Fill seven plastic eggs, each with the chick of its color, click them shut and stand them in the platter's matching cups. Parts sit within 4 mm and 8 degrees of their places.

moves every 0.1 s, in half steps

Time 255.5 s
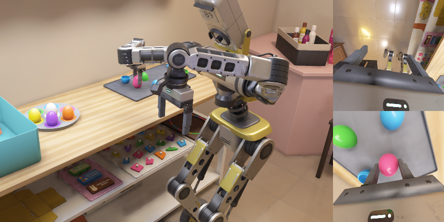C527 R473705736500600501548501412051e465641665 L515636498500600500441500581110e586593507

R485452490499496498500
R473420480500490500500
R451424465500482500500
R433444452500478500500
R419470444500476500500e500494445
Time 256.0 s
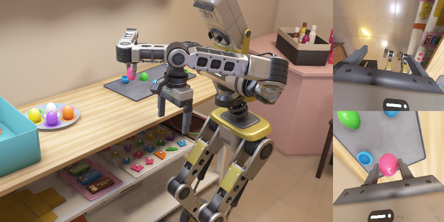C527 R465691730500600500556500417051e464635657 L515635498500600500441500581110e586593507

R413488440500474500500
R412498438500474500500
R411500437498474501500
R411500437499474503500
R411500437501474502500
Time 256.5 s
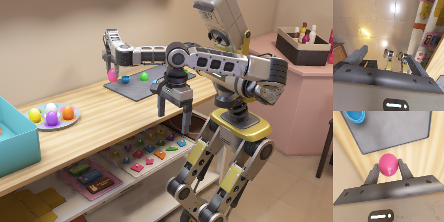C527 R439688712500600500576500434051e465635645 L515635498500600500441500581110e585594507

R412500438500474500500
R412500438500474500500
R412502438498474501500
R412504438499474503500
R419508444499476503500
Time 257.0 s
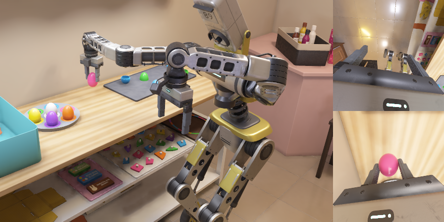C527 R418688697501600500588499453051e465634643 L515635498500600500441500581110e585594507

R429514449501478502500
R450514466500484500500
R468510479498490501500
R485504492498494501500
hold
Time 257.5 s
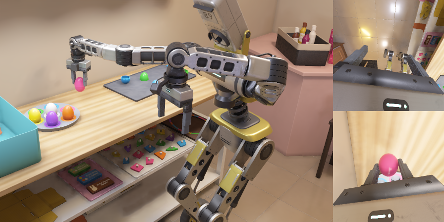C527 R403691687500600500595500467051e464635648 L515635498500600500441500581110e585594507

hold
hold
hold
hold
B500500505
B500500520
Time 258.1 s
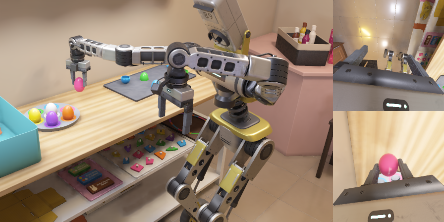C527 R402691685500600500595500469051e464635648 L516635498500600500440500580110e586594507

R501500497 L502500499 B500500538
R500498496 B500500550
L504500498 B500500552
R500500500 B500500543
B500500526
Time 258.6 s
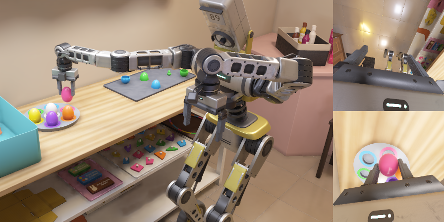C527 R394691654500600500599500485051e461635629 L538635488500600500428500569110e604594509

R499502503 L498500501
R500502504 L496500502
hold
hold
hold
hold
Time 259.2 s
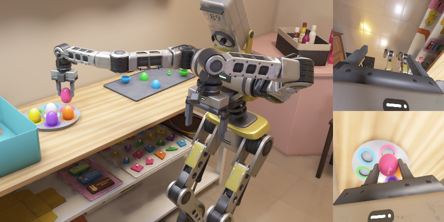C527 R394691654500600500599500485051e461636627 L538635488500600500428500569110e606594510

hold
R499514503
R499530503
R499548503
R499554503
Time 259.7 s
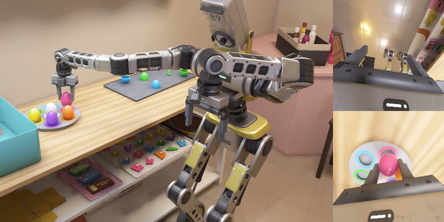C527 R394697654500600500599500485051e461639628 L538635488500600500428500569110e606594510

R499546503
R498530501
R499514498
R499506498500500500513
hold
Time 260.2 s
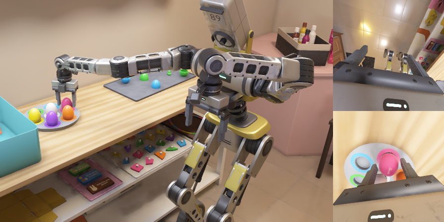C527 R394705654500600500599500485064e461642629 L538635488500600500428500569110e606594510

hold
R501500502
R501498502
R500484500
R502464499
R505442504
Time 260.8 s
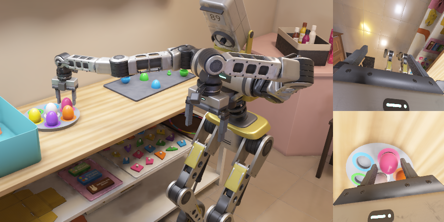C527 R394701654500600500599500485064e461641628 L538635488500600500428500569110e606594510

R511432512
R528450530
R545476550
R561494567
R571498577500500500468
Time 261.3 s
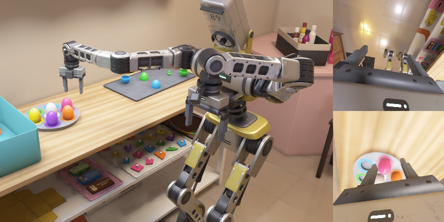C527 R403690665500600500599500485064e462635623 L538635488500600500428500569110e606594510

R576500582
R577502583
R578502585
R578502585
R575500584e491506530
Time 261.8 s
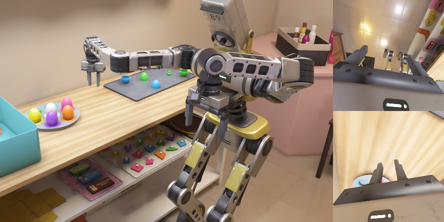C527 R424691687499600499599500485032e461635625 L538635488500600500428500569110e606594510

R574500583e489508538
R577500583e489504547
R577500583e488504554
R575502584
R574504583
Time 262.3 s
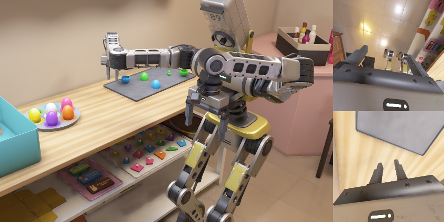C527 R444691709500600499599500485032e458636639 L538635488500600500428500569110e606594510

R577500583502500499500
R577500583
R577500583
R575502584
R575502584
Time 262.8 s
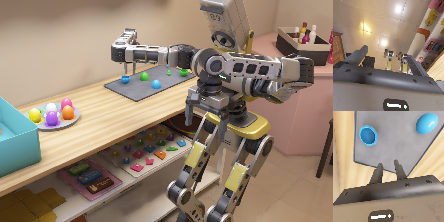C527 R465691732500600500599500485032e459635660 L538635488500600500428500569110e606594510

R576500582
R576500582
R577500583
R577502583
R575502584
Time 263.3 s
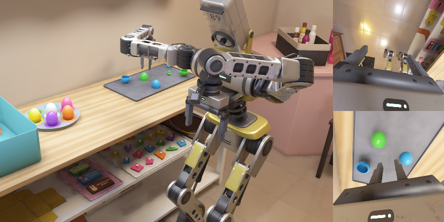C527 R485691754500600500599500485032e467635685 L538635488500600500428500569110e606594510

R574504583
R576508582
R576516582
R573522581
R569526577
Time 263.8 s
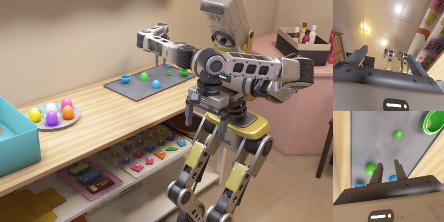C527 R506695776500600500599500485032e486635707 L538635488500600500428500569110e606594510

R561526567
R545520550
R528512530
R512506514
hold
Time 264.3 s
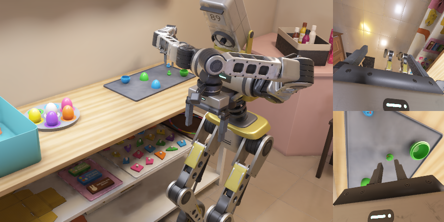C527 R516699788500600500599500485032e503637717 L538635488500600500428500569110e606594510

hold
hold
R502508499
R504520498
R503534496
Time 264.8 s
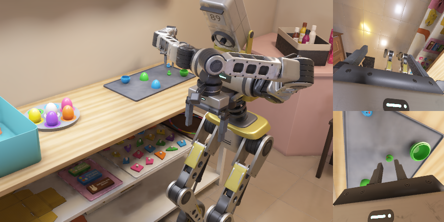C527 R517701788500600500599500485032e503637717 L538635488500600500428500569110e606594510

R501538497
R500532500
R500520500
R500510500
hold
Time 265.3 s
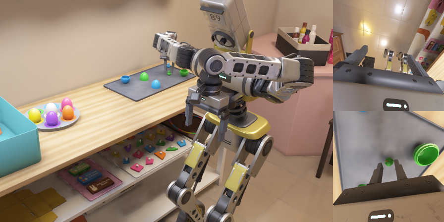C527 R517708787500600500599500485032e504640717 L538635488500600500428500569110e606594510

hold
R500500500500500500481
hold
hold
hold
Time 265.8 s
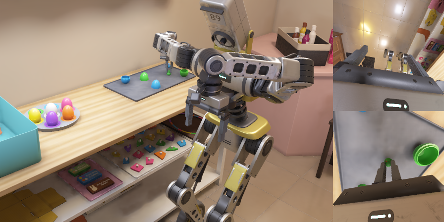C527 R517708787500600500599500485015e504640717 L538635488500600500428500569110e606594510

R502498499
R506484499
R516466500
R540446499
R564438497
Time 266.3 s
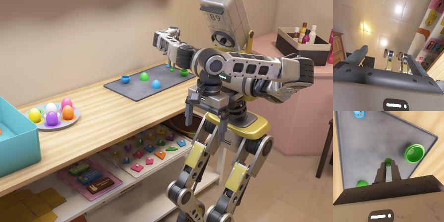C527 R523700787500600500599500485015e504637717 L538635488500600500428500569110e606594510

R580456496
R584480495
R566498496e529492512
R542506498
R518506499
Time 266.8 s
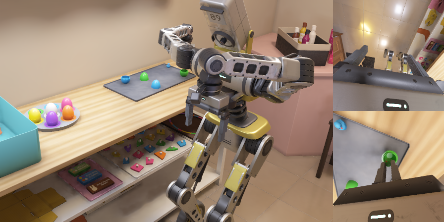C527 R539696786500600500599500485015e511635720 L538635488500600500428500569110e606594510

R506504499
hold
hold
R499512498499500498500
R501526497
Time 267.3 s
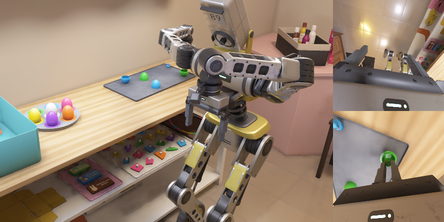C527 R540698786501600500599499485015e511635720 L538635488500600500428500569110e606594510

R499536498
R500536500
R499530498
R502520499500500500503
R500510500
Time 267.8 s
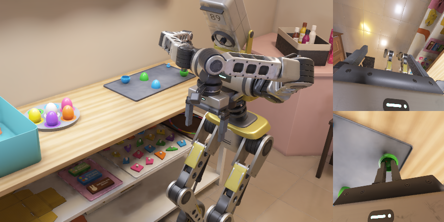C527 R540705785501600500599499485016e512638720 L538635488500600500428500569110e606594510

hold
hold
R500502500500500500497
hold
hold
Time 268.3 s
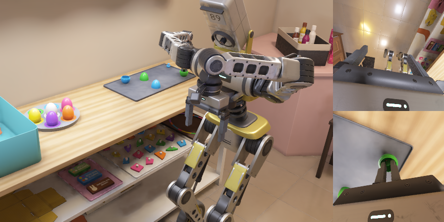C527 R540706785500600499599499485013e512638720 L538635488500600500428500569110e606594510

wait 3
R500498500
R500490500
R498482501
R500474500
R500470500
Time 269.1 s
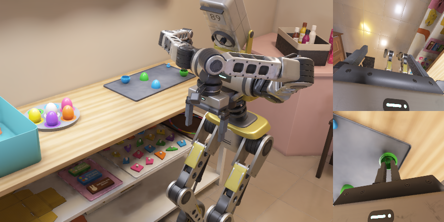C527 R540702785501600500599499485013e511637720 L538635488500600500428500569110e606594510

R500480500
hold
R500500500
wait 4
R503500501
hold
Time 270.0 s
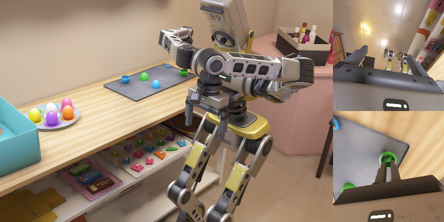C527 R540700786501600500599499485013e511636720 L538635488500600500428500569110e606594510

hold
hold
R486488496
R470478491501500502540
R443480483503500501540
R422492474500500500540
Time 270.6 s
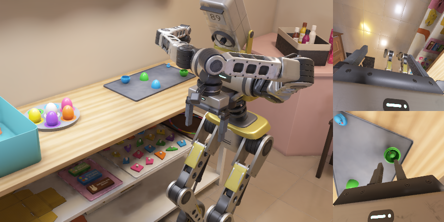C527 R534696784500600501599500485046e505635718 L538635488500600500428500569110e606594510

R404498470500500500522
R398500467
R393500467
R392500465
R394500464
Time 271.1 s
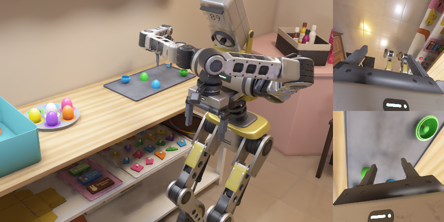C527 R506696775500600501599500485068e485635706 L538635488500600500428500569110e606594510

R395500466
R401500469
R412500472
R437506480
R461512487
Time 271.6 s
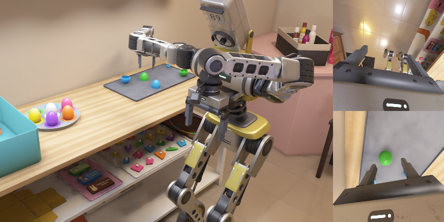C527 R482697767500600501599500485068e474634695 L538635488500600500428500569110e606594510

R483510493
hold
hold
hold
R499514503
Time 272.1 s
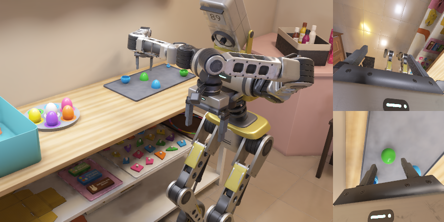C527 R480698766500600501599500485068e474634695 L538635488500600500428500569110e606594510

R499530503497500499500
R499550503
R501560502
R500550500
R500530500
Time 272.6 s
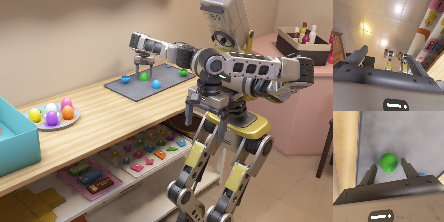C527 R480711767500600499599500485068e476635698 L538635488500600500428500569110e606594510

R500514500
hold
hold
R500498500500500500478
hold
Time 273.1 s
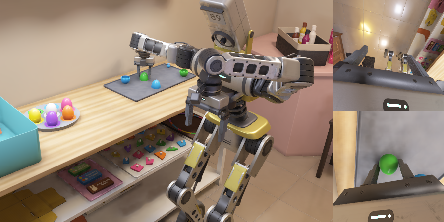C527 R480711767500600499599500485051e477635698 L538635488500600500428500569110e606594510

hold
hold
R500498500
R505486502
R514470504
R529446507
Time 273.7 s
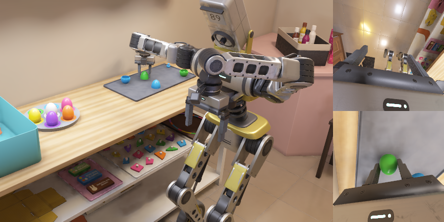C527 R481709767500600499599500485048e476635698 L538635488500600500428500569110e606594510

R547428511
R564426518
R575438521500502500500
R586458524
R593476525500502500500
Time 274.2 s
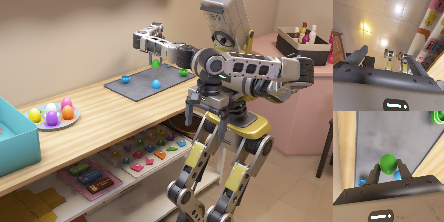C527 R499692772500600500599500484048e481634702 L538635488500600500428500569110e606594510

R600490525
R600498525500504500500
R600500525
R597500525500502500500
R590502524
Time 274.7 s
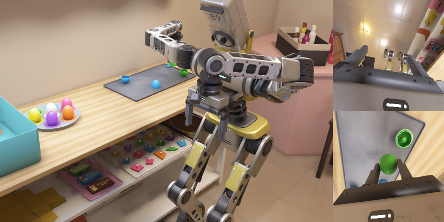C527 R523690778500600499598500482048e495634713 L538635488500600500428500569110e606594510

R579502521500502500500
R556506515
R534510509
R514508504
hold
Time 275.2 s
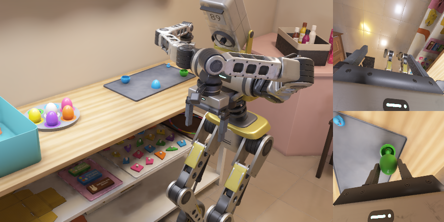C527 R539692782500600499598500481048e506634718 L538635488500600500428500569110e606594510

R500500500
hold
R501502502
R501516511502500499500
R503532519
R505544518
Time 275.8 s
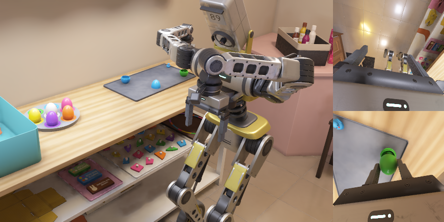C527 R539697785500600500598500481048e508636719 L538635488500600500428500569110e606594510

R504546512
R500538504
R498526501500500500495
R500516500
R500516500
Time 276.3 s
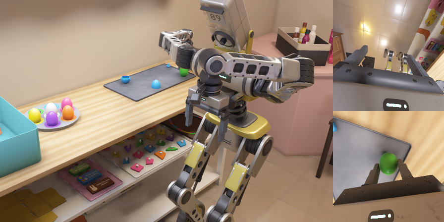C527 R539703786500600500598500481050e511639720 L538636488500600500428500569110e606594510

R500526500
R500536500
R500540500
hold
R499526498
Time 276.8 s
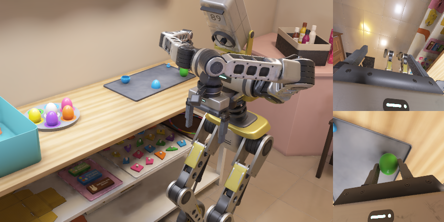C527 R540704786501600501598500481050e512639720 L538636487500600500428500569110e606594510

R496504497
R486466491
R473426480
R458404468
R445410462
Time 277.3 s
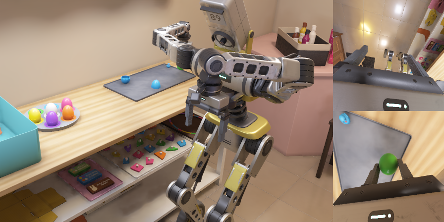C527 R533689781500600501598500481050e503634717 L538635488500600500428500569110e606594510

R436420457
R430428451
R422446444
R416466441
R409484438
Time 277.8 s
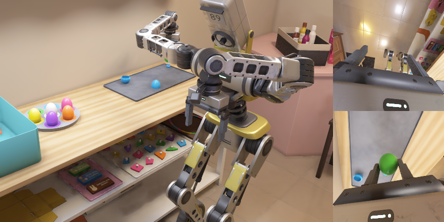C527 R512674767500600500598500481050e483633705 L538635488500600500428500569110e606594510

R408494436e435520431
R408500436e442526427
R410500435
R410502435
R408502436e455500417
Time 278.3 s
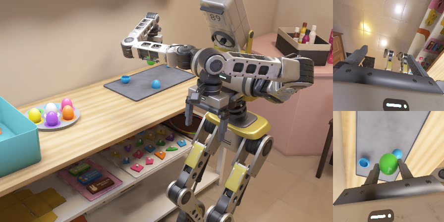C527 R490674751501600500598500481050e468639685 L538635488500600500428500569110e606594510

R408500436e459476415
R408498436e467460413 Le500502500
R408498436e474466414
R408498436e481476424
R410500435e487478425
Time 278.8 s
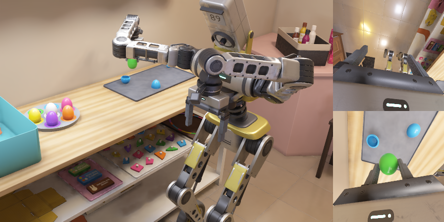C527 R466674734500600500598500481050e459631663 L538635488500600500428500569110e606594510

R408500436e492478434
R408500436
R408500436
R408500436
R408500436
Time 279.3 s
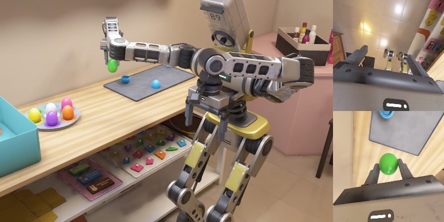C527 R441674716501600500598499481050e458628647 L538635488500600500428500569110e606594510

R408504436
R411508437
R411514437
R412520438
R416526441
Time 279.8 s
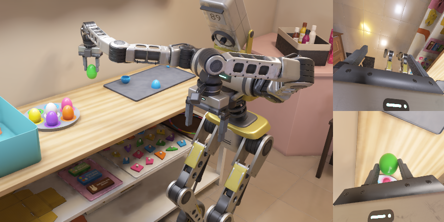C527 R417677699501600500598499481050e458629641 L538635488500600500428500569110e606594510

R426526447
R448520462
R468512479
R484504491
hold
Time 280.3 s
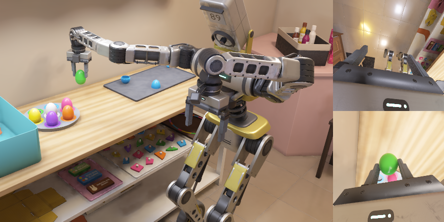C527 R404681690501600500598499481050e458631643 L538635488500600500428500569110e606594510

hold
hold
B503500500
B512500500
B525500500
B538500500
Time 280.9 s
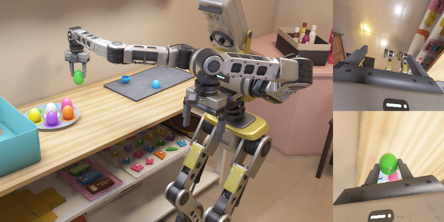C527 R401681687500600500598500481050e455630639 L535635485500600500428500569110e602594506

B549500500
B557500500
B562500501
B564500501
B563500501
